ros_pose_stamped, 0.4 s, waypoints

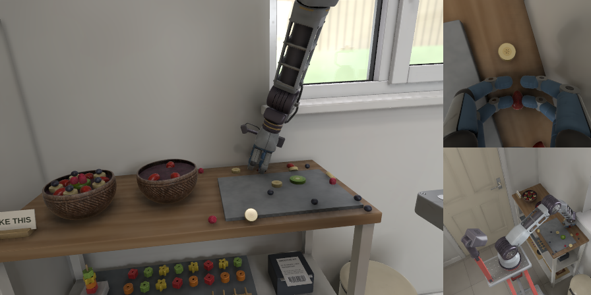R 386 -663 9, 30 -22 -93, -27 -95 14, 11, tips 18 -14 129, 18 13 129, -18 15 130, -18 -15 130. Camera 559 118 329, -8 -95 -29, -99 10 -5
pose: {position: {x: 0.3865, y: -0.6629, z: 0.0094}, orientation: {x: 0.974, y: -0.126, z: 0.164, w: 0.092}}
gripper: {position: 0.0110}
thumb: {thumb_x: 0.0184, thumb_y: -0.0140, thumb_z: 0.1295}
index: {index_x: 0.0184, index_y: 0.0130, index_z: 0.1293}
middle: {middle_x: -0.0184, middle_y: 0.0152, middle_z: 0.1303}
ring: {ring_x: -0.0184, ring_y: -0.0147, ring_z: 0.1302}

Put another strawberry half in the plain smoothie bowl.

pose: {position: {x: 0.3733, y: -0.6536, z: 0.0194}, orientation: {x: 0.974, y: -0.125, z: 0.165, w: 0.092}}
gripper: {position: 0.0108}
thumb: {thumb_x: 0.0184, thumb_y: -0.0147, thumb_z: 0.1289}
index: {index_x: 0.0184, index_y: 0.0136, index_z: 0.1285}
middle: {middle_x: -0.0184, middle_y: 0.0126, middle_z: 0.1288}
ring: {ring_x: -0.0184, ring_y: -0.0117, ring_z: 0.1289}
